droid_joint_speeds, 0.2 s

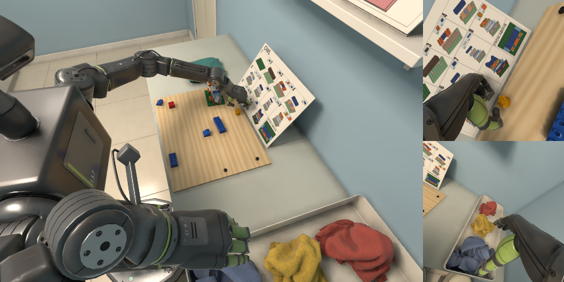R joints 3 124 27 128 -74 64 -128, 370 -261 414, 0 0 -100, 100 0 0, 96, tips 15 -12 123, 21 106 124, 4 106 125, -13 107 122, -28 104 102. L joints 60 53 -72 69 63 -39 1, 615 402 56, 8 19 -98, -96 29 -2, 25, tips 16 -20 107, 17 -75 107, 6 -44 75, -10 -41 66, -21 -39 59. Torso joints 435. Base. Camera 377 -349 820, 7 59 -80, 99 -16 -3

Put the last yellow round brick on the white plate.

[0.00, 0.00, 0.00, 0.00, 0.00, 0.00, 0.00, 0.00, 0.000, 0.000, 0.000, 0.000, 0.000, 0.000, 0.000, 0.000, 0.000, 0.000, 0.000, 0.000, 0.000, 0.000, 0.000, -0.05, -0.08, -0.01, -0.23, 0.52, 0.17, -0.98, 0.75, 0.000, 0.000, 0.000, 0.000, 0.000, 0.000, 0.000, 0.000, 0.000, 0.000, 0.000, 0.000, 0.000, 0.000, 0.000, 0.000, 0.000, 0.000, 0.00]
